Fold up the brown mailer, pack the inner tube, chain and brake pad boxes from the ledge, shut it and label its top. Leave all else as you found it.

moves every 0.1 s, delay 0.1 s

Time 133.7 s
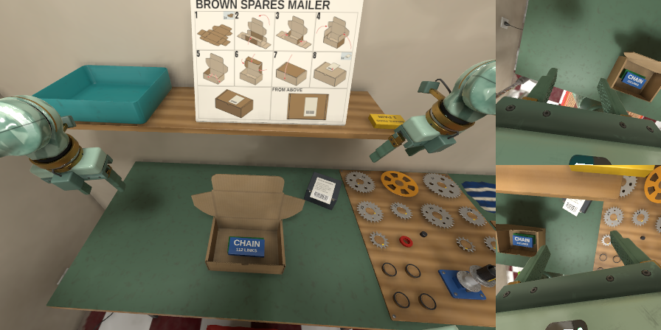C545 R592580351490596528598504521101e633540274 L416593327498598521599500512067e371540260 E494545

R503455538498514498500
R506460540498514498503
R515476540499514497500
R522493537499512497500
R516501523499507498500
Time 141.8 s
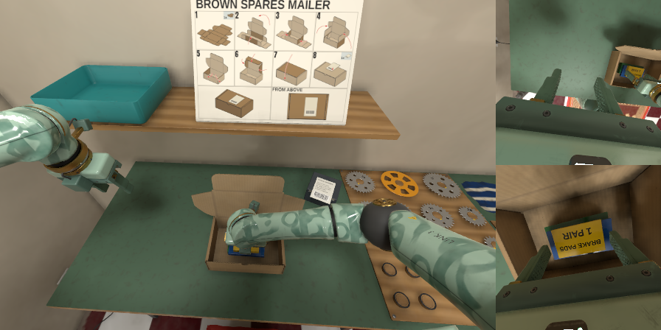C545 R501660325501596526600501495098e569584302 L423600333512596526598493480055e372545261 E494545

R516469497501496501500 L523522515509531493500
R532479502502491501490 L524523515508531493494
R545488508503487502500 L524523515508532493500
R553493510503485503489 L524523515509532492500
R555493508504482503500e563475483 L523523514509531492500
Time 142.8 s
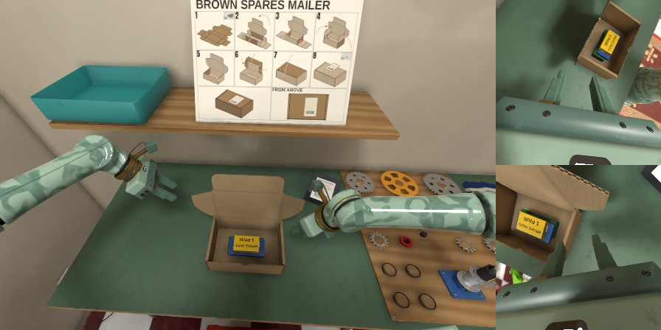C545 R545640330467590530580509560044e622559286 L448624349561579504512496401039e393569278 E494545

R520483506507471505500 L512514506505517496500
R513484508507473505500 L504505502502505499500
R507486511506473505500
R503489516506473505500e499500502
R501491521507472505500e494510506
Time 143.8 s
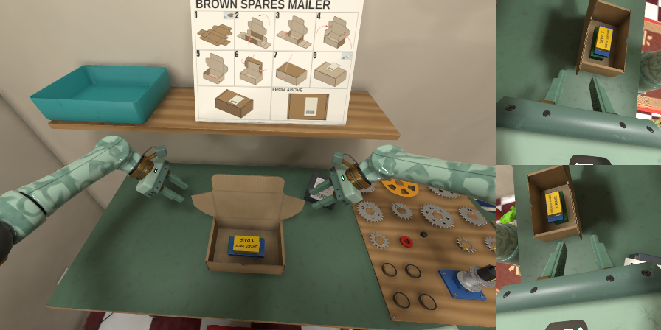C545 R551629344436576502505501600040e622556287 L451628350564577498497500400039e400571282 E494545

hold
R494509500 L507509499500501500500
R487516501501501500500 L514516499500502500500
R485519501 L516518499500502500500
R486518501501500500482 L516517498500502500482
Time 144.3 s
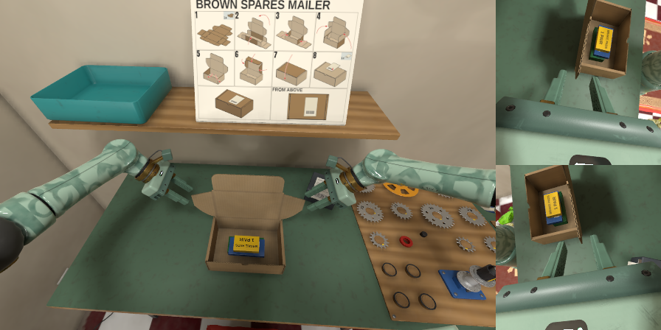C545 R547634344436576504506500600040e619559289 L456633350564577496494500400039e404574283 E494545

R489514500 L513515498
R492510500500500499465 L508511499500500500477
L505506499
R498504499
hold
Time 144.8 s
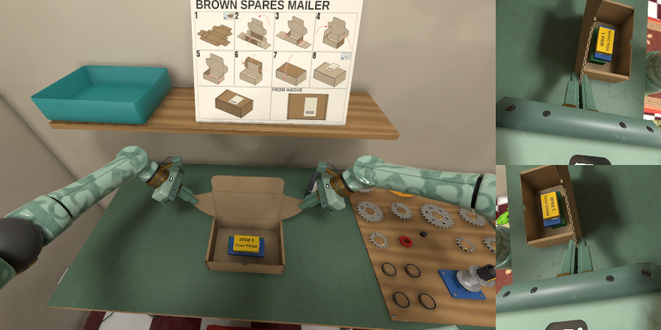C545 R544638345436577504505500600002e616561291 L459637350564577496494500400002e407576284 E494545

R498504500501501500500 L502504499500499500500
R497503498501505500500 L502503497500495500500
R497504495500510500500 L502503495499490500500e483499489
R496504492500516500500 L502503492499484500500
R496504491500520500500e509486496 L503503489499480500500
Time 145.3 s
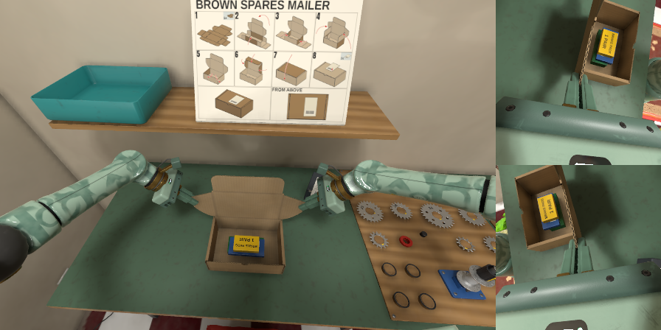C545 R544638343437577514521499598002e619559289 L459637348564577506509501400002e400576279 E494545

R495504490501519500500e505482502 L504503489500481500500
R495504491501516500500e503491500 L504503490500484499500
R494505491500515501500e505504492 L504502491500485499500
R492505490500518501500e506523481 L505503490500482499500
R491505489501522501500 L507503487500478499500
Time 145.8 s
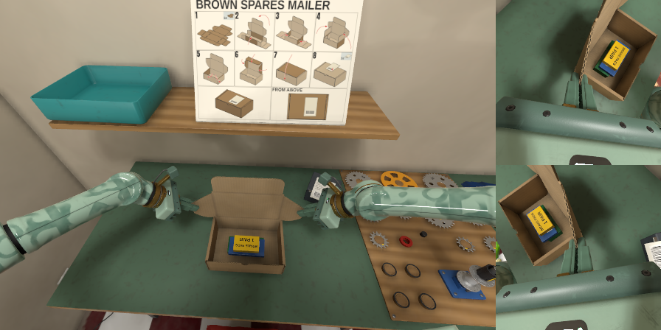C545 R542638338446576536552497585002e623559284 L460637343558576530542503409002e389576269 E494545

R490506489502524501500 L508503486500477498500
R490506491502524501500 L510503486500477498500
R489506492502525502500 L511502487500476498500
R489506493502525502500 L511502489500476497500
R489506494502524502500 L512503491501477497500
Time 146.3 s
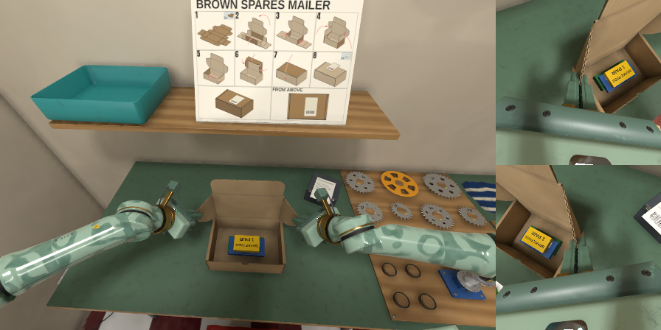C545 R537638332467573560586495552002e619578274 L464638337539573556579505439002e390586258 E494545

R489506496502525502500e473535494 L512503492501476497500
R489506496503524503500 L512503493501477496500
R490507497504523503500 L511503494502478496500
R490507496505522503500 L511504494504479496500
R491508496506521503500 L510504493505480495500
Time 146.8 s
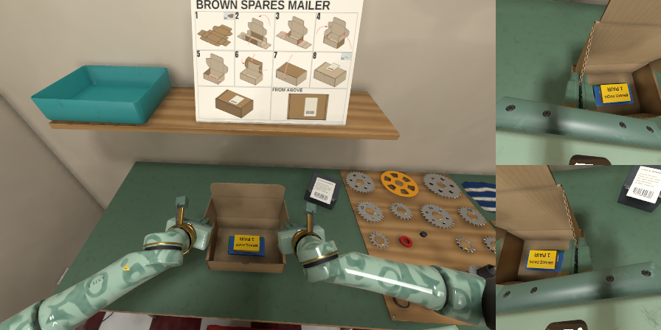C545 R531640329495567574600498509002e603598267 L470639333513567573598503480002e407603247 E494545

R493510496507518503500e469523486 L508506493506483495500e527518481
R495511495509514502500 L506507493508486495500e520512482
R497513494512510501500 L503509492511491496500e510508482
R500514493514506500500 L501510491513495497500e503504482
R501516492515503499500 L499512490515498497500
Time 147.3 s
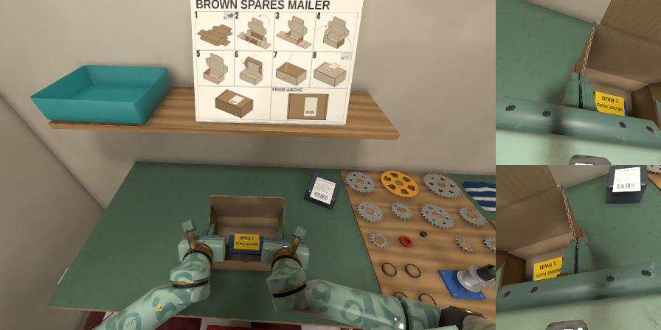C545 R527644325509549587599503488002e591606259 L473643329500549587600499501002e416609236 E494545

R502517492516502499500 L499514490516499497500
R502518491517502498500 L499515490516500498500
R503518491517501497500 L499515491516501498500
R503518493516500497500 L498515492515501498500
R503517495514500497500 L498514493513501499500
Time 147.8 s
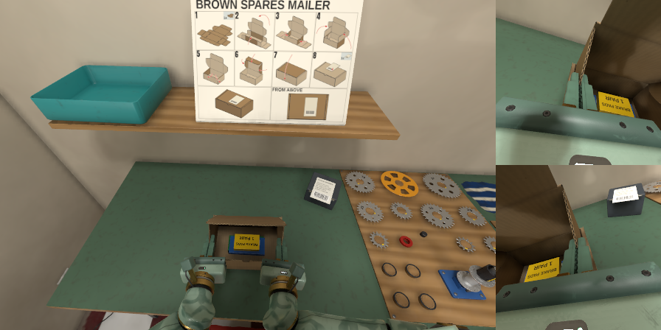C545 R527651321508518598599504491002e586609255 L473651325501518598600497499002e420611230 E494545

R503512496509501498500 L499510495508501499500
L500505498502501498500
hold
R502503500500501500500
hold
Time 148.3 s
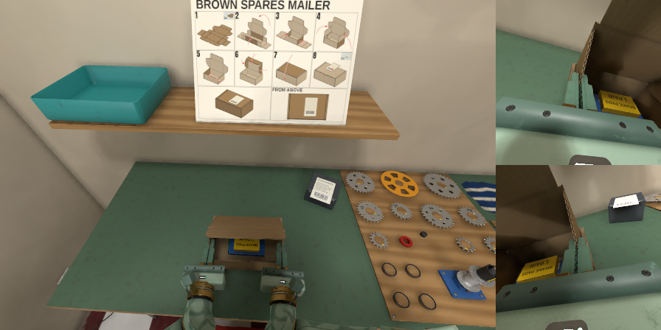C545 R527654320508510599600504492002e583610253 L473653324502510599600498498002e422612231 E494545

L499501499
L499501499499501498514
L499501499499500498500
L500501498499498498518
L499500487
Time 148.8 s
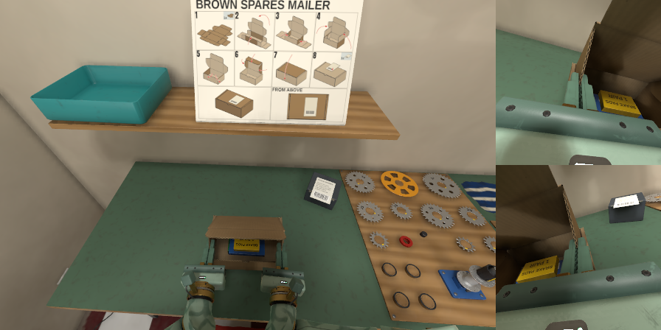C545 R527654320507509599600504492002e583610253 L473653324501510599600498499002e422612231 E494545

L498498472499499498522e489498482
L499494464
L500490466
L506478478
L512463491500500500505
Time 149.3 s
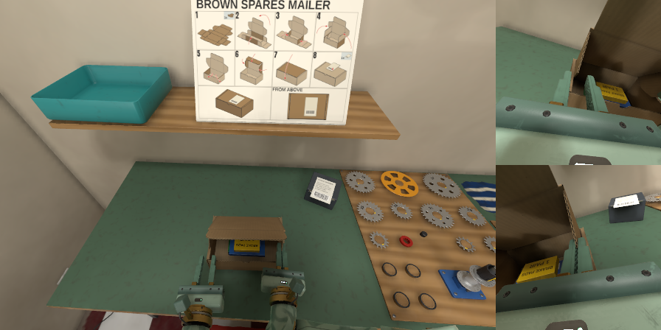C545 R527654320507509599600504492002e583610254 L474647308501511599600496500024e417610220 E494545

L515458508497505505500e489496504
L516462522491512512506e482494522
L518466533487517517500e481493538
L518470539485520519507e483491553
L519473538483522520500e487486563
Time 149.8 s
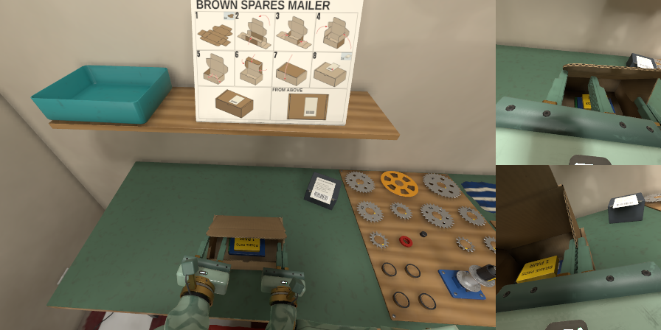C545 R528654321510509599599503490002e583611253 L483627321517532593596517477042e410607234 E494545

L518477534483523520508e492480568
L518480530483523520500e498475569
L518483526483522521509e506471568
L517486522483522521500
L515490516483522521510
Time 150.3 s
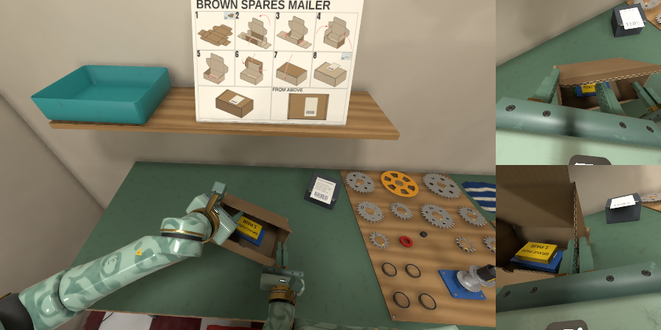C545 R528653321511509599599505488006e582611253 L491617335531570565566533432059e410593269 E494545

L514494511483521521500
L514497507483521520509
L514500500483521519500
L513503493483520519500
L510506483483520520500
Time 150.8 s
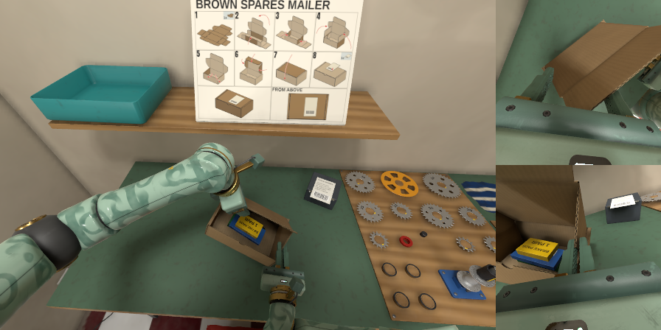C545 R528654321511509599599505489006e582611253 L498615336517595526519523405078e423577291 E494545

L507508473483520521500
L503506478488513515500
L501503491495505506500
hold
hold
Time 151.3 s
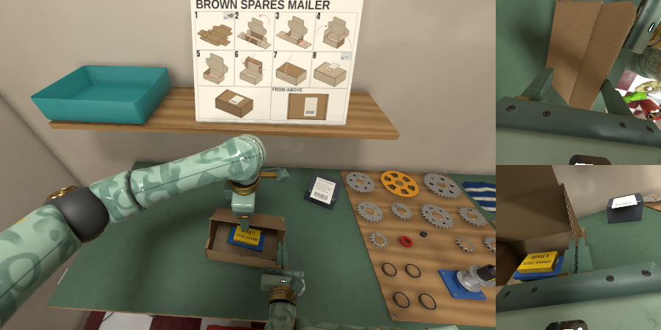C545 R528654321509509599599504490002e583611253 L500617327501600507494507400078e433571296 E494545

L500493501
L500485501
L498488508500502501500
L497496515500506501500
L498502517500506500500
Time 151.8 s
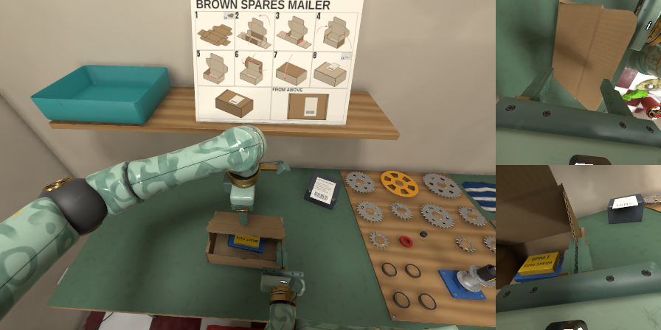C545 R527654320508509599600503491002e583611253 L499612330500600507490507401078e433567298 E494545

L499506515500505500500
L500506508
hold
hold
hold
L503511491501495499500
